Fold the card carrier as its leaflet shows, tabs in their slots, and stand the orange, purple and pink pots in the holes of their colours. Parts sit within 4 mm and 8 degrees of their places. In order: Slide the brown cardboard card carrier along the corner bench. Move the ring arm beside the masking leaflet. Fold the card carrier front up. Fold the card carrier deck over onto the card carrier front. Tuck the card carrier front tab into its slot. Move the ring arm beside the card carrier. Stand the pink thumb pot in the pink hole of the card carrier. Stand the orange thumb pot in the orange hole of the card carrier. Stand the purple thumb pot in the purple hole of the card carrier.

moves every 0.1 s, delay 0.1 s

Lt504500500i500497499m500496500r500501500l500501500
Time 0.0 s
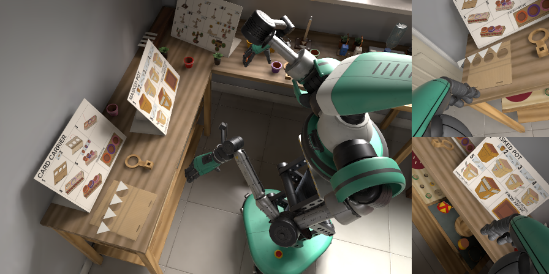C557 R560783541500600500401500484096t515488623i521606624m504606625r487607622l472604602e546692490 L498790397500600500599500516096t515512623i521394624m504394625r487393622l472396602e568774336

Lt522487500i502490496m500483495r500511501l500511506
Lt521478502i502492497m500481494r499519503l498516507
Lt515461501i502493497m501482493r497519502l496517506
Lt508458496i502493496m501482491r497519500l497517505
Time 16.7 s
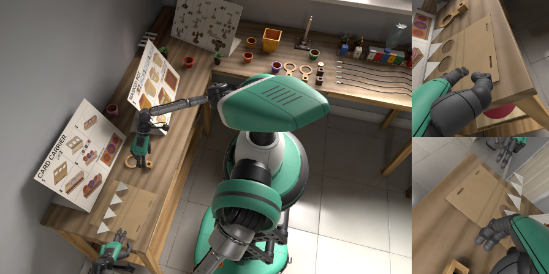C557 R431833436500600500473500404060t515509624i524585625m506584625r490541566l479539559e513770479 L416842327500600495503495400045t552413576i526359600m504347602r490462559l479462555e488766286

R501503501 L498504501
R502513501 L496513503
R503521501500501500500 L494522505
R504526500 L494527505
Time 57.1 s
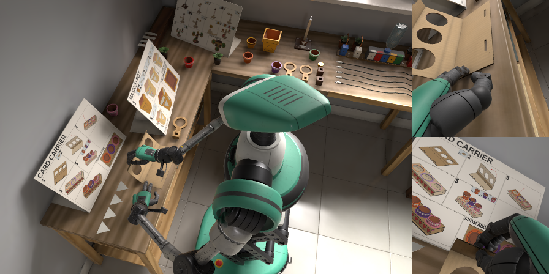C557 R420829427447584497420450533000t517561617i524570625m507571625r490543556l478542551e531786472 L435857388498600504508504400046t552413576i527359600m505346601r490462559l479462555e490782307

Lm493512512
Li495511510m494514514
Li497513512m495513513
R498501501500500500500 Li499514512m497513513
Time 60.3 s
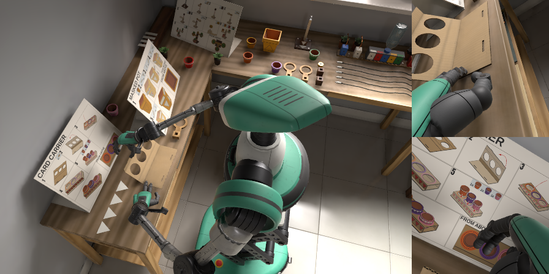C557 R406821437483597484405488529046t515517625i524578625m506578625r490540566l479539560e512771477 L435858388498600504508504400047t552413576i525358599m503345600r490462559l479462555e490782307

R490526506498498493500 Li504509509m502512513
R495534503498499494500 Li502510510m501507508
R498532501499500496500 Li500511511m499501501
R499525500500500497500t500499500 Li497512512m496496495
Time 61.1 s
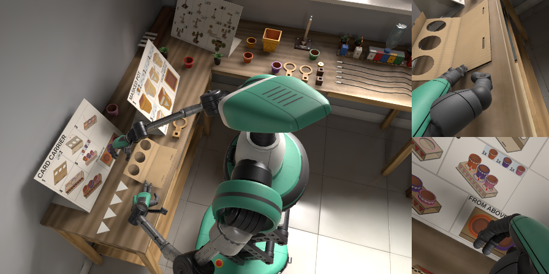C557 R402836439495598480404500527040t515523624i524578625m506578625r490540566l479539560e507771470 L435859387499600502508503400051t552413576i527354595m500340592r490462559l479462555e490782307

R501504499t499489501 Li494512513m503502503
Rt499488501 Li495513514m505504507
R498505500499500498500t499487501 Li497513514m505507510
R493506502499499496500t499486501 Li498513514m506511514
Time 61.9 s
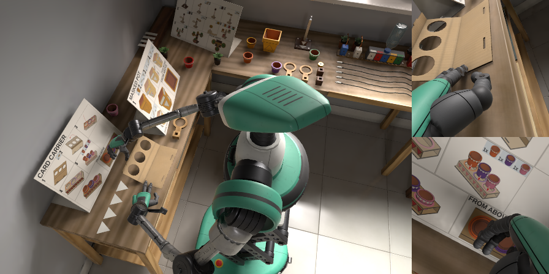C557 R399837440503597478404509525049t515513625i524578625m506578625r490540566l479539560e501768465 L434858388499600503509503400048t552413576i529357598m506344598r490462559l479462555e489782307

R498508501499499495500 Li492508508m506515515
R498507501499499495500t499495500 Li490511509m504515514
R499506501 Li488511509m502515514
Rt498497500 Li487512510m501515514
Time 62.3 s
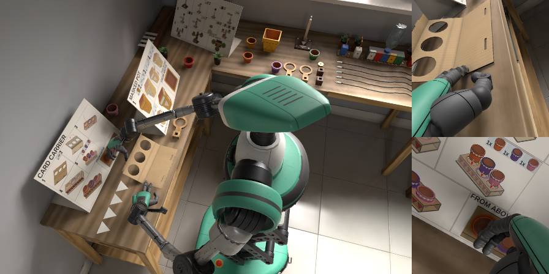C557 R398839440509597476404515523051t515511625i524578625m506578625r490540566l479539560e497766461 L434858388499600503509503400047t552413576i527358598m505345599r490462559l479462555e490782307

R499502500500500500500t499502499 Li487511510m502512513
Rt500505499 Li489509509m503510511
R498501500t500506500 Li491509509m506508510
Rt501504500 Li493513511m508509510
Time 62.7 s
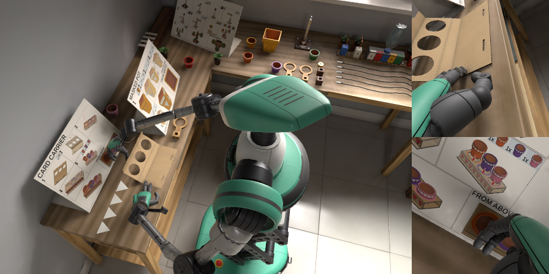C557 R399840439510597476404515523049t514513624i524578625m506578625r490540566l479539560e498766461 L435858388498600503508503400048t552413576i524357598m502343598r490462559l479462555e490782307

Li495509509m510511512
R499501501t500502500 Li497507508m511515515
R503499499t500501500 Li498510509m512515515
R508496497 Li498507507
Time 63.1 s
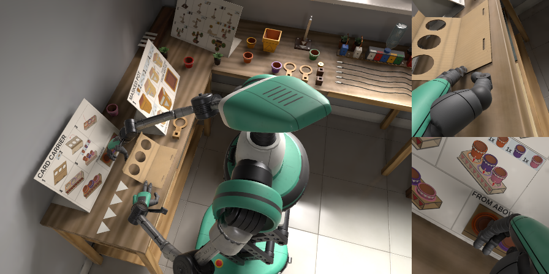C557 R399840440510597476404515524046t515516624i524578625m506578625r490540566l479539560e498767462 L434858388498600503509503400048t552413576i527357598m505343598r490462559l479462555e490782307

R514493496500500500500 Li497502502m509515515
R518490495500500501500e517505523 Li495497496m506515515
R522488494500500502500 Li493494493m503515515
R526488492501501503500 Li490495492m501515515
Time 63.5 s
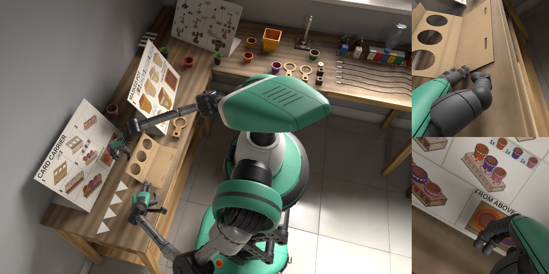C557 R405835438508597477404514524045t515518624i524578625m506578625r490540566l479539560e505769471 L434858387499600503509503400049t552413576i528356597m507343598r490462559l479462555e490782307

R525491492501501503500t500498500 Li492495492m498514515
R520495494500500503500 Li498496494m495514515
R512500497t500497500 Li506497496m494514516
R504502499 Li507503504m494514516
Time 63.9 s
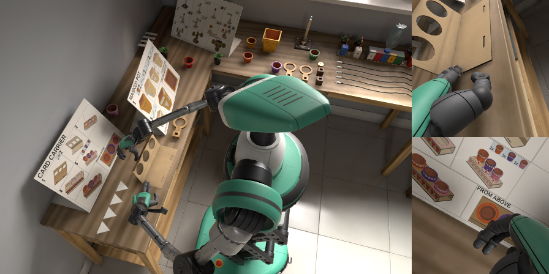C557 R414831435503597478403509525045t515518624i524578625m506578625r490540566l479539560e513771477 L435859387498600502509502400052t552413576i520351590m505341594r490462559l479462555e490782307

Rt500497501 Li505507509m495514516
Li502509511m496514516
Rt500496500i500501500m500501500 Li502512514m497514516
R501504499502500498500t500490500i500507500m500507500 Li503513514m498514516
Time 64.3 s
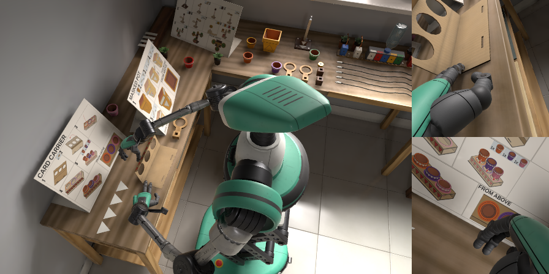C557 R415831435503597478403509525046t515516625i524578625m506578625r490540566l479539560e513771477 L435859387498600502509502400051t552413576i525354593m503341595r490462559l479462555e490782307

R504506498505500496500t499483499i500512500m500513500 Li504514514m499514516
R509508495508500494500t499476498i500516500m500516500 Li504514514m500514515
R515509493510500492500t500473496i500517500m500517500 Li504514513m500515515
R517511493509500490500t501474493i499512500m500516500 Li502514513m499515515
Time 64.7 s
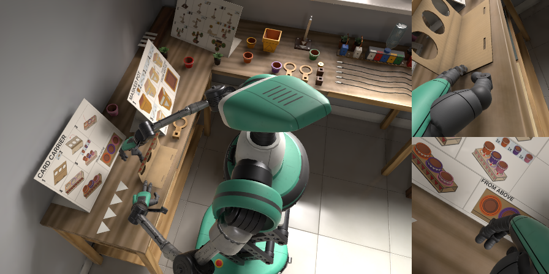C557 R419833434511599488404514526087t515494624i524596626m506596626r490540566l479539560e511772475 L434858388498600503509503400048t552413576i528357597m506344598r490462559l479462555e490782307

R517513494506499489500t501480492i499507499 Li501514513m497514514
R515514495502499489500i500505499 Li499514513m496513513
R514515495499500489500t501494497 Li497514512m494512512
R513515496498500491500t498498499 Li497514512m493511511
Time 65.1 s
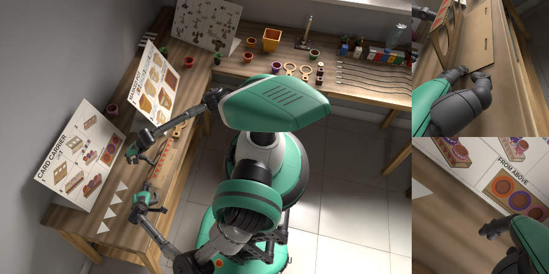C557 R426838432525597493407526526096t515478618i524605625m506606626r490540566l479539560e509772472 L434858388498600503509503400047t552413576i527357598m506345599r490462559l479462555e490782307

R512514496499500494500t499501500 Li497514513m492510511
R509512497500500499500t501501500 Li499512512m492509510
R507510498501500503500t502502501 Li501512511m493508510
R505509499501500506500t501503502 Li503514513m495511512
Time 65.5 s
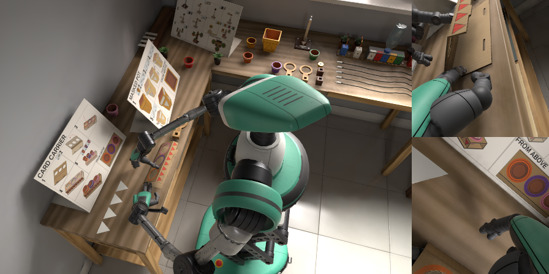C557 R431843430530595492409531526096t516480619i524606624m506606626r490540566l479539560e511774472 L435858388498600503508503400049t552413576i524356597m503343598r490462559l479462555e490782307

R503508499502499507500t500504502 Li505514513m496514515
R501507500t501506503 Li507515513m497511512
Rt500508503 Li508515513m498511511
Rt500509504e501499504 Li508515513m498510511
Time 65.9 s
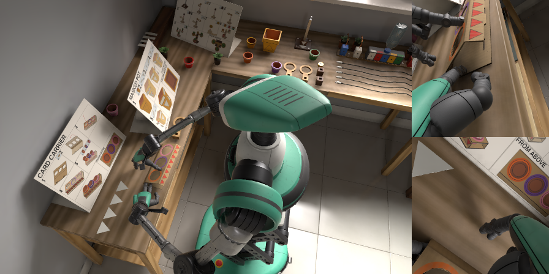C557 R432844430525597494407526526096t516480620i524606624m506606626r490540566l479539560e513775473 L435858388498600503509503400048t552413576i526357597m504344599r490462559l479462555e490782307

R499503501t500511504 Li507513512
R499502501500500502500t500511504 Li505512511m496513513
Rt500512504 Li503511511m494513514
Rt500513504 Li501511511m492515515
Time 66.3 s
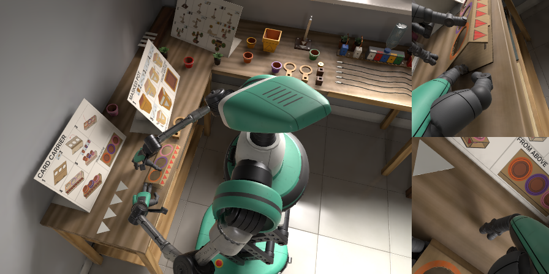C557 R432844430524597493407525525096t515483621i524606624m506606626r490540566l479539560e513775474 L434858388498600503509503401048t552413576i529357597m506343598r490462559l479462555e490782307

Rr500495502 Li499511511m491515515
Rr500500507 Li498512512m490515515
Rr500501508 Li498513513
Rr500501508 Li499514513
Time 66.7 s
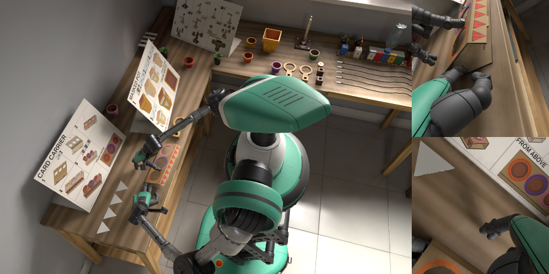C557 R432844430524597493407525525096t515486621i524606624m506606626r490538571l479539560e513775474 L435858388498600503509503400048t552413576i525357597m503344598r490462559l479462555e490782307

Rr500499506 Li501514513m495515515
Rr500498505 Li503514513m497515515
Rr500499505 Li505515513m499514514
Rr500499505 Li506515513m501514514
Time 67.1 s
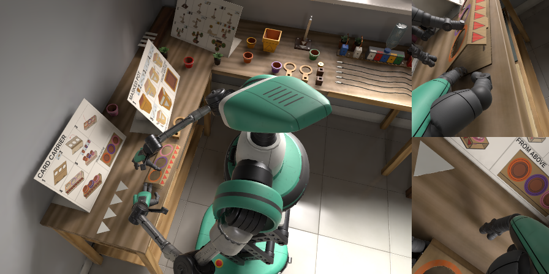C557 R432844430524597493407525526096t515487622i524606624m506606626r490537579l479539560e513775474 L435858388498600503508504400047t552413576i525357598m503344599r490462559l479462555e490782307

Rr500499505 Lm501514514
Rr500499505
Rt501509503r500499505 Lm498514514
Rr500499505 Li501514513m497514514
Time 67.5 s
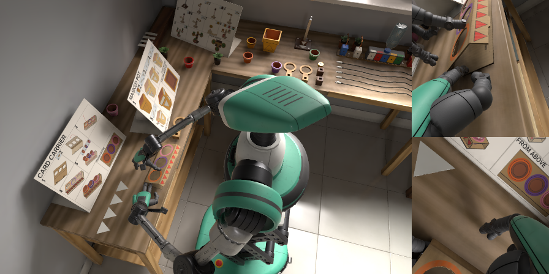C557 R432844430524597493407525525096t515487621i524606624m506606626r490536586l479539560e513775474 L434858388498600503509504401047t552413576i528358598m506345600r490462559l479462555e490782307

Rr500500505 Li499514512m495515514
Rr500500505 Li497514512m493515514
R499503499500501501500r500500505 Li496514512m492515514
R502503495r500500505
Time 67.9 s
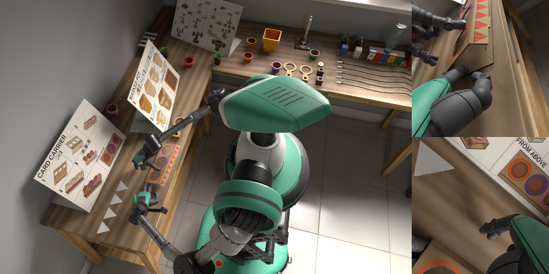C557 R432844430524597493407525526096t515488622i524606624m506606626r490536593l479539560e513775474 L435858388498600504509504400047t552413576i526358598m504345600r490462559l479462555e490782307

R504503492500501501500r500501505 Li498512511
R505503490500502501500r500501505 Li500512511m496515514
R506503489r500501505 Li502511510m498515514
R507503489r500501505 Li503511510m500515514
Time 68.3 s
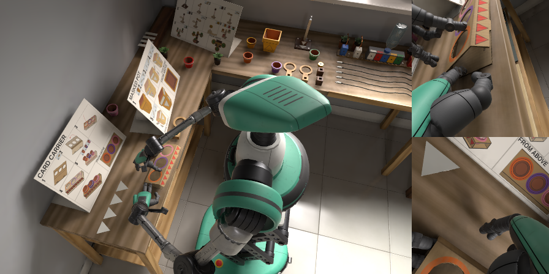C557 R435844426524597493407525527095t510496624i524606624m506606626r490537601l479539560e514776473 L435858388498600504508504400047t552413576i525357598m503345600r490462559l479462555e490782307

R509504490501501502500r500502505 Li504510510m501515514
R511505491501501503500 Li504509509m501515514
R513505492500501503500 Li503509509
R514506493500501503500 Li502510510m499515515
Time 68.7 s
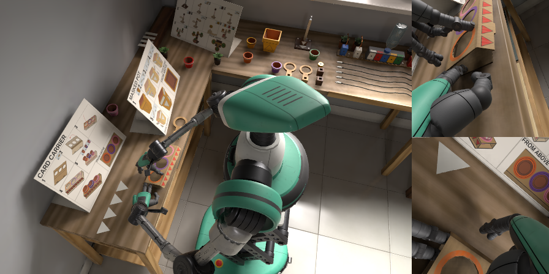C557 R438844423522597494407523528093t512498625i524606624m506606626r490538605l479539560e516777473 L434858388498600503509503400048t552413576i528356596m506344598r490462559l479462555e490782307

R513506494501500503500r500500501 Li500510511m497514515
R512506495501500504500 Li498510511m496515515
R507504498 Li496513513m495515515
Li495513512m495515515
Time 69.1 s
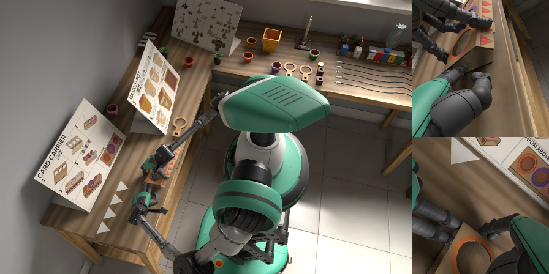C557 R444846421518598495406518529096t515494624i524607624m506607625r490539606l479539560e520779474 L434858388498600503509503400049t552413576i527356597m505343598r490462559l479462555e490782307

Li496512512m495515515
R500503500500500500500t500501500 Li497514513m496515515
Lm498515515
Rt503493499r499501500 Li499514513m499515515
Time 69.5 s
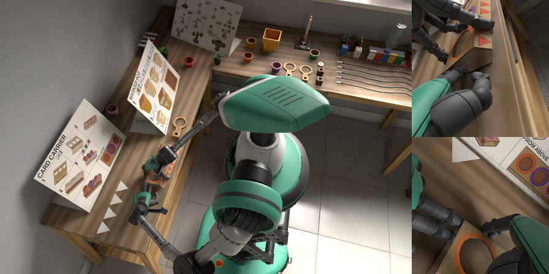C557 R444846421517598495406517529096t515494624i524607624m506608625r490538606l479539560e520779474 L435858388498600503508504400048t552413576i525357597m503344599r490462559l479462555e490782307

Rt508482494 Li500514513m501515515
Li501514513m502515515
Rr500502503 Li501514513m502515515
Rr500503505
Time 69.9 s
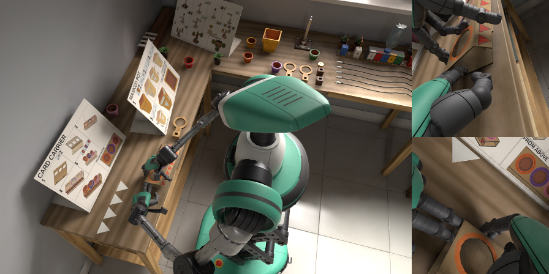C557 R444846421517598495406517529096t523477618i524607624m506608625r489538605l479539560e520779474 L434858388498600504509504400048t552413576i527357598m505344599r490462559l479462555e490782307

Rt500498500r501504506
Rr500505506 Li498514513m499515515
Rr499505506 Li497514513m497515515
Rr499505505 Li496514513m496515515
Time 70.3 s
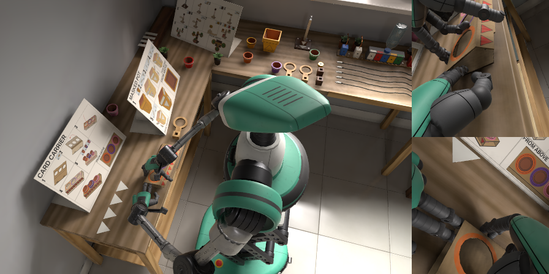C557 R444846421517598495406517529096t523476618i524608624m506608625r490538608l479539560e520779474 L434858388498600504509504400047t552413576i527357598m505344599r490462559l479462555e490782307

Rm500497500r499505503 Li495514513m496515515
Rr499505502 Lm496515515
Rr499505500
Rr499504500 Li498514512
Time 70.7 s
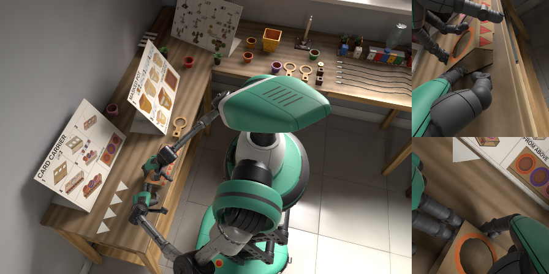C557 R444846421517598495406517529096t523476618i524608624m506608625r490539606l479539560e520779474 L435858388498600504509504400047t552413576i525357598m503345600r490462559l479462555e490782307

R499502501r500503501 Li499514512m499514514
Rr500502503 Li500514512m501514514
Rt501509504r500500504 Li501514512m502514514
Rt503522506r501497502 Li502513512m502514514
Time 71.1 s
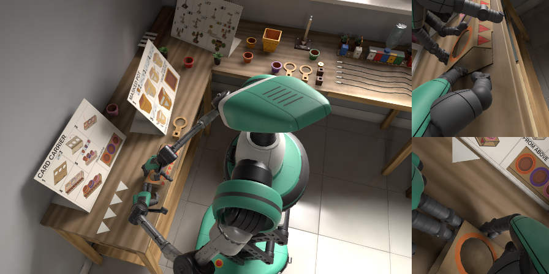C557 R444846421517598495406517529096t523477619i524607624m506608625r489539605l479539560e520779474 L435858388498600504509504400047t552413576i526358598m504345600r490462559l479462555e490782307

Rt503527506m500498501r501497502
Rt503525503m500499501r501498502 Li500512511
Rt501528499r500500502 Li499512511m499514514
Rt500534496r499503502 Li497512511m497514514
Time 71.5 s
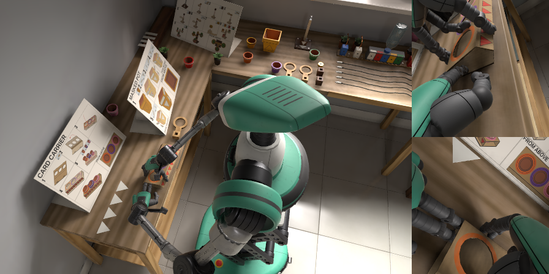C557 R444846421517598495406518529090t526503624i524608623m506609625r490536607l479539560e520779475 L434858388498600503509504401047t552413576i527358598m505345600r490462559l479462555e490782307

Rt498539493r499505501 Li496512511m496515514
Rt497542491r499507501 Li496512511
Rt495534494r500508503 Li497511511m497515515
Rt494528496r499507505 Lm499515515
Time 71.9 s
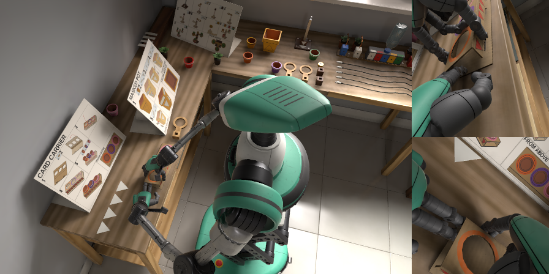C557 R445846420517598496406517528077t525519624i524611622m506612624r490540603l479539560e520779474 L435858388498600503509503400047t552413576i525357598m503345599r490462559l479462555e490782307

Li499512511m500515514
Li501514513m501515515
Li502514512m503515514
Li502514513m503514514
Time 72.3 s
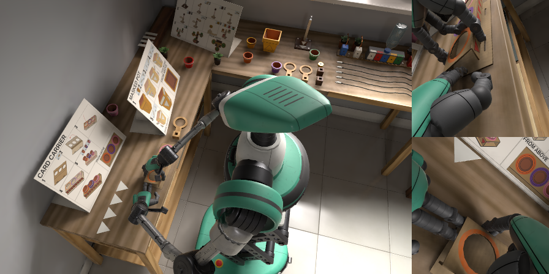C557 R445846420517599496406517529077t524519625i524611622m506612624r489541604l479539560e520779474 L435858388498600503509503400047t552413576i526358599m504345600r490462559l479462555e490782307

Li502514513m503513514
Li501515513m502512513
Li500513511m501513513
Li498511510m499514514
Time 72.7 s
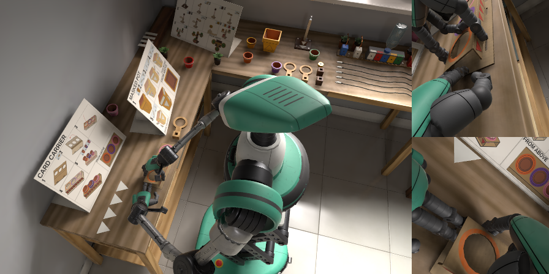C557 R445845420517599496406517529079t523519625i524612622m506613624r489542604l479539560e520779474 L434857388498600503510503401047t552413576i528358599m506345600r490462559l479462555e490782307

Li497513511m497514513
Li496514512m496515514
R496504503 Li496514512
R492504505 Li497513511
R488504506 Li498512511m499513513
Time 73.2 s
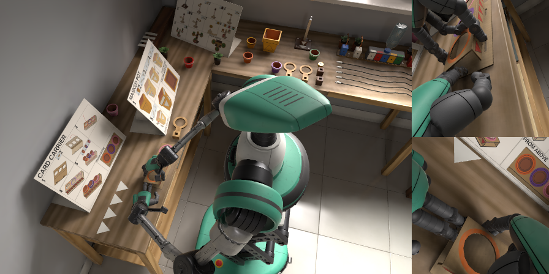C557 R444846420517599496406517529079t523518625i524612622m506612624r489542604l479539560e520779474 L435857388498600503509503400046t552413576i525359599m503346600r490462559l479462555e490782307

R488504506 Li500511510m500512512
Rr501496502 Li502510510m502511512
R495504504m501497500r501492499 Li503510510m503511512
Rm501499500r501492499 Li503511510m503512512
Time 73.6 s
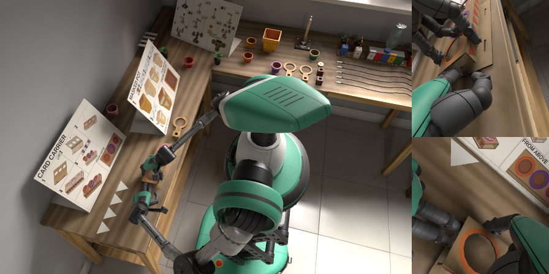C557 R442846421517599496406517529077t523518625i524612622m506609625r490540604l479539560e519779474 L435858388498600503509503400048t552413576i526357598m504344599r490462559l479462555e490782307

Rr500493499 Li502514513m503514515
Ri500493503m500498501r499498503 Li500514513m501515515
Rm500497501r499505507 Li499514513m500515515
Li497514513m498515515
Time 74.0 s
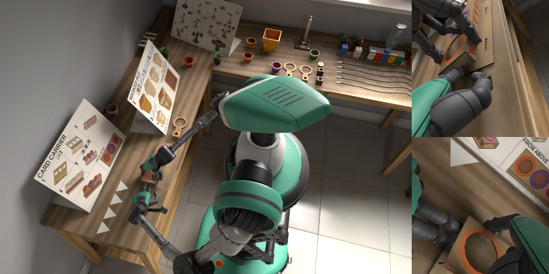C557 R442846421517598495406517529076t523520625i523613621m506610625r490531603l479539560e519779474 L434858388498600503510503401047t552413576i528358599m506345600r490462559l479462555e489782307

R498503504500500501500r501509504 Li496514512m497515514
R499505503501500503500r501509502 Li496514512m496515515
R501506502501500505500 Li496514512
R502506502501500505500i500491504r498510505 Li497514512
